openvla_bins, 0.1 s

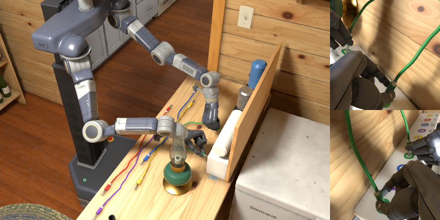R 159 184 1510, 55 82 17, 46 -47 76, 2, tips 15 35 124, 16 58 126, 6 45 63, -10 43 57, -22 41 52. L 241 79 1623, 55 62 55, 55 -77 32, 2, tips 17 -34 124, 16 -56 125, 6 -46 63, -10 -43 56, -22 -42 51. Base. Camera 1235, -1 -73 -68

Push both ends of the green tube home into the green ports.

131 129 127 127 130 126 0 128 128 128 128 128 128 128 128 128 128 128 128 128 128 128 131 129 127 121 137 125 0 128 128 128 128 128 128 128 128 128 128 128 128 128 128 128 128 128 128
